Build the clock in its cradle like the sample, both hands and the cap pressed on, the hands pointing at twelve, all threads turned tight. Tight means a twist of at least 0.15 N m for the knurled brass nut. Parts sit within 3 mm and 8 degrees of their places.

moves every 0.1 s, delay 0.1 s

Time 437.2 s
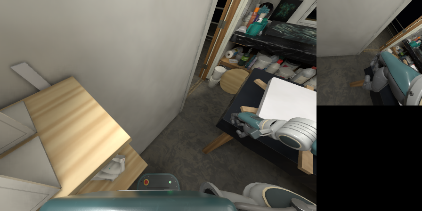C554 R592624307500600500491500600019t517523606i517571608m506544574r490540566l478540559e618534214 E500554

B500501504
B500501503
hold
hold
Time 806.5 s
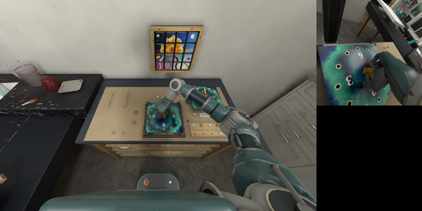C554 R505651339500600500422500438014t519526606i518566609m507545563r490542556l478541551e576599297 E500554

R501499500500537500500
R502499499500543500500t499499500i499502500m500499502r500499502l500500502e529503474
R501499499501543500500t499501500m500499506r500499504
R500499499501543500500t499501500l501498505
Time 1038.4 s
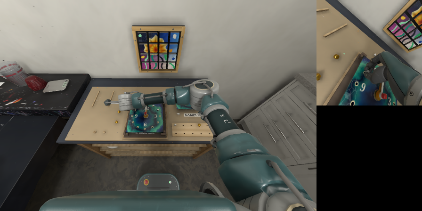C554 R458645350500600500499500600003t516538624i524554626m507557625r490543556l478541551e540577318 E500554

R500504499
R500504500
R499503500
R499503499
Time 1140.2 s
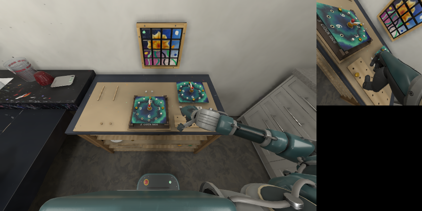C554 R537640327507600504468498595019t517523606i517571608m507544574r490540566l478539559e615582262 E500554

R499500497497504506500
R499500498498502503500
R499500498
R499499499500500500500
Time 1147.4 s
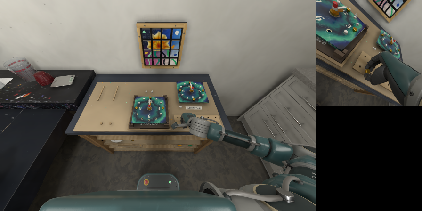C554 R537653326500600500500500600010t516534624i523560625m506559625r490540560l479539554e610591262 E500554

R489488501
R478488502
R465485503r499501499l500501499
R456483504
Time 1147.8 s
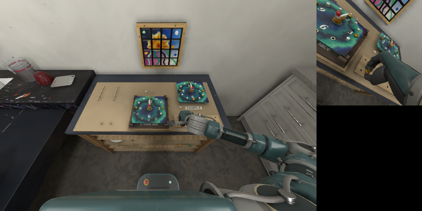C554 R529648327500600500500500600010t515534624i523560625m506559625r490541557l479540552e606595268 E500554

R444482506e458526540
R436485507r500501499l500501499e447527544
R432491507e439525542
R434497506e439522535
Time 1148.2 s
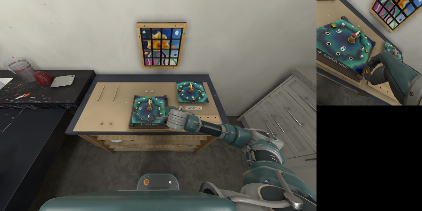C554 R508642329500600500500500600010t515534624i523560625m506559625r490542557l478541552e592604280 E500554

R443502505e446516525
R454504504e456511517
R467505502e469506510
R478504502
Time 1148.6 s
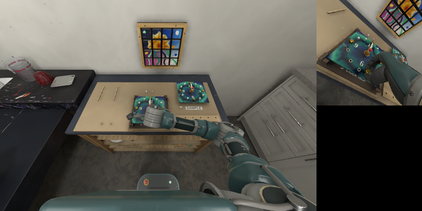C554 R485643331501600500500500600010t515534624i523560625m506559625r490542556l478541551e567612293 E500554

R489502501t499510497i500495498r500501499l500501500
hold
R499500499
hold
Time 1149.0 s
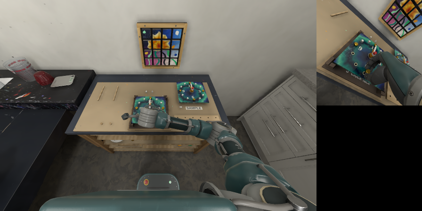C554 R483644332500600500500500600010t515534624i524559624m506560625r490543556l478542551e564612293 E500554

hold
R499502498t500511497
R499503498i499495499m500493498
R499504498t500512497
R499504499t500512496
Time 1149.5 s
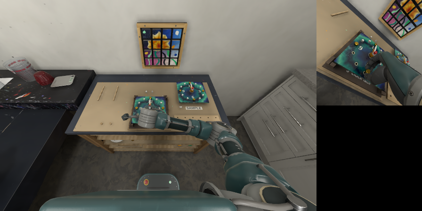C554 R483645331500600500500500600010t515534624i524559625m506560625r490543556l478542551e564613293 E500554

R499504499t500513496m500492497
R499503499i498494498
R499503499m500492496
R499503499t500513495
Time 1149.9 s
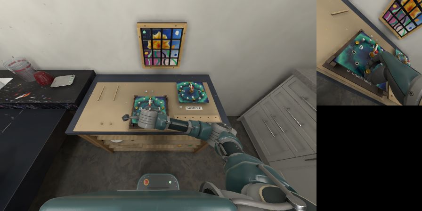C554 R482647331500600500500500600010t515535624i524559625m506560626r490543556l478542551e564613292 E500554

Rt500514495
hold
Ri499493497m500492496
Rt500515495m500491496
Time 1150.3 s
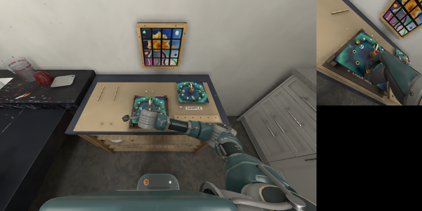C554 R482648331500600500500500600009t515535624i523559625m506559625r490543556l478542551e564613292 E500554

hold
hold
R499501499t500508498i499497499m500496498
Rt501500500i500500501m500499500
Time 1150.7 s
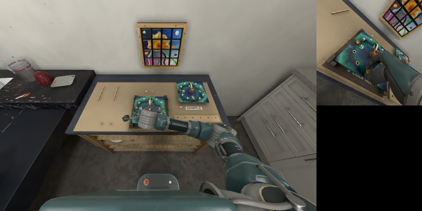C554 R482647331500600500500500600009t515534624i524559624m506559625r490543556l478542551e564613292 E500554

Rt500499500i500501500m500501500
Rt500499500i500501500m500502500
Rt500498499i500502499
Rt500498500i500503500m500503500
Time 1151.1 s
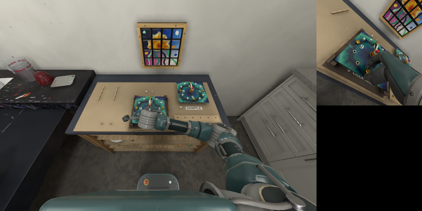C554 R482648331500600500500500600013t515532624i524560625m506561626r490543556l478542551e564614292 E500554

Rt500492500i500509500m500509500r500499504l501498502
Rt500491501i500509501m500509500l500499503
R499497499t500493500r500498507l501498505
R499493499l500499504
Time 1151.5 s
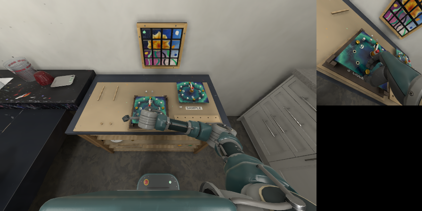C554 R482648331500600500500500600030t515524625i524569625m506570626r490542559l478541554e564614292 E500554

R499489499i500501500r500500503
R499487499r500500502l500500502
R499490499r500500502
R499494499l501500502
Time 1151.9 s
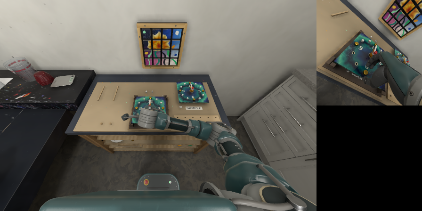C554 R482644331500600500500500600033t515522624i524571625m506571626r490541564l478540557e564613293 E500554

Rr500500502
Rr500500501
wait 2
Rt500499500i500502500m500499499
Rt500492502i498510502m500491494l500499500
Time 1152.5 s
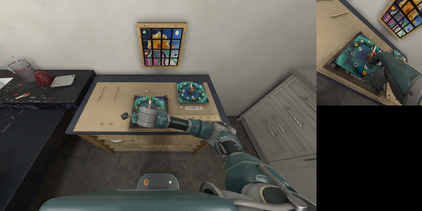C554 R482643331500600500500500600034t515522624i524571625m506571625r490540566l479540559e563612293 E500554

Rt500480502i496523502m499480479
Rt501472499i494526499m500475461
Rt500475497i494522496m501484459
Ri495511496
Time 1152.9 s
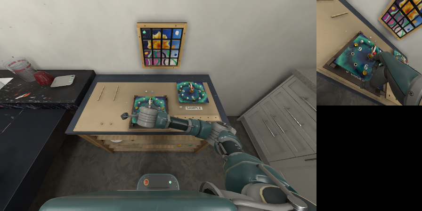C554 R482643331500600500500500600057t515499625i519597627m505546592r490540566l479539559e563612293 E500554

Rt500493498m500498492
Rm500500497
Ri500504499
hold
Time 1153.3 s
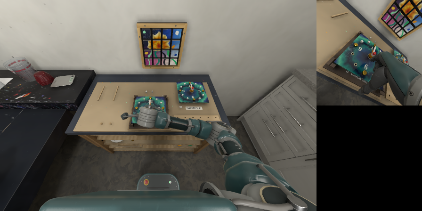C554 R482643331500600500500500600070t515488623i515603625m506544575r490540566l479539559e563612293 E500554

hold
hold
R505492503500496498500t500511502i500495502
R511485507500492497500t500516502i500489502
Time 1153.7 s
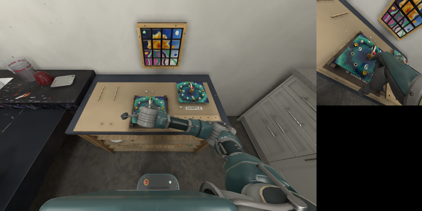C554 R483642332501600500498500600069t515490623i515604624m506544575r490540566l479539559e564612294 E500554

R517481511501488495500t500516497i500488501e522479509
R520484512501485494500t500512492i500488496
R522491514502483494500t501511484i500490490
R523500514503482494500t501509486i501488483
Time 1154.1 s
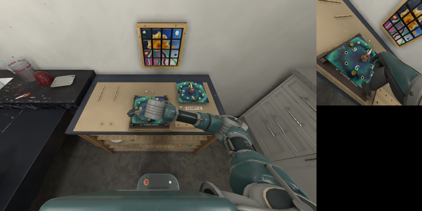C554 R491636337508600503478499598039t516511616i515586621m506544575r490540566l479539559e574603296 E500554

R525505514504482494500t501511491i501489487
R525506514504482494500t500504497i501490493
R525507515504482495500t500503498i500497498
R524506515504482495500t500504499i500496499
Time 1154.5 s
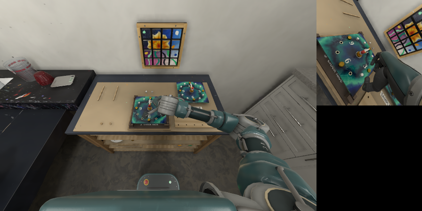C554 R501638343515598510456497590025t516519607i516574608m506544575r490540566l479539559e583599293 E500554

R525506515504482495500t500502499m500500499
R525506514504481494500t501500500i500498500m500500499
R525507514504481494500t500499500i500499500
R525506514505482495500t500503500i501496499m500500499r500500498l500501499
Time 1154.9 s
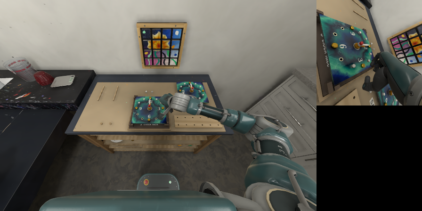C554 R511641350518596520434497575022t517521606i517571607m506544574r490540566l479539559e594592288 E500554

R525506515505482495500t500501500i500500501m500500501r500499500l500500501e518480492
R525506515504482494500t500504499i500497499m500499500r500500499l501500500
R525507515505482495500t500501500i499502500m500500501r500500501l500500501
R525511514505482496500
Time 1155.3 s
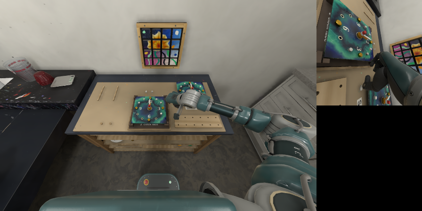C554 R523644358519593532415499553017t517524606i517569607m506543574r490540565l479539559e602583284 E500554

R525518513505483496500t500499501i500502501
R522523512505484497500
R518524510505486498500
R515520509505489499500
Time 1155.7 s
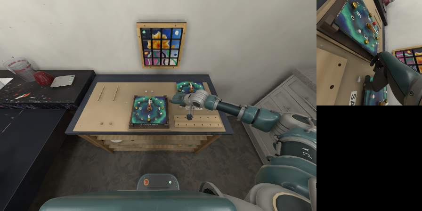C554 R532652363514590542405500532019t517523607i517571608m506544574r490540566l478539560e604580283 E500554

R511515506503492499500
R508510503502494499500
R503505501
hold
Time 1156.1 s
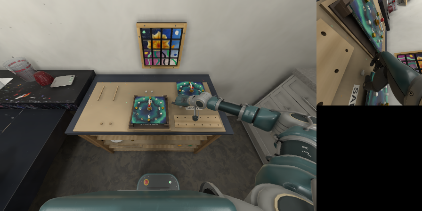C554 R536657366511588546403500523019t517523607i517571608m506544574r490540566l478539560e604579284 E500554

hold
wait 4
R498499498
hold
hold
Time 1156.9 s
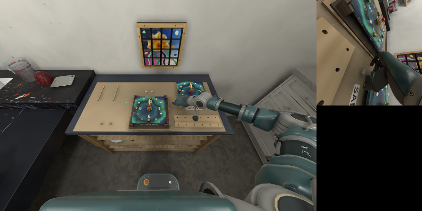C554 R536657366511588546403500523019t517523607i517571608m506544574r490540566l478539560e604579284 E500554

hold
R500500498t500502499i500498499
R502501497t500504499i500496499m500500498r500500498l501500498
R503502497t500501500i500499500m500500499r499500500l501500500
R503502497t501503499i501497499m500500499r500500499l500500499
